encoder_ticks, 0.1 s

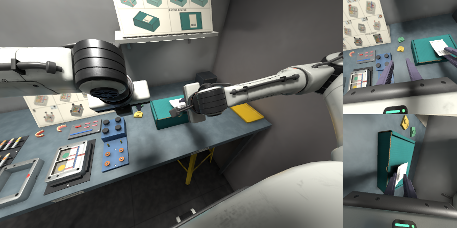R joints 101 57 -108 135 38 -81 2, 510 -237 917, 75 -12 -65, 65 -4 76, 23. L joints 109 14 -93 111 70 -86 94, 488 -14 983, 61 -5 -79, -8 -100 0, 44. Torso joints 283. Base. Head -22 44. Camera 146 -31 1256, 67 -27 -69, -38 -93 0
3202,2696,822,3588,2483,1128,2074,23,3294,2210,987,3309,2848,1064,3113,44,283,0,0,2048,1794,2548

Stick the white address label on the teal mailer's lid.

3232,2700,851,3571,2598,1128,2023,25,3293,2211,986,3308,2848,1065,3112,44,283,0,0,2048,1795,2547
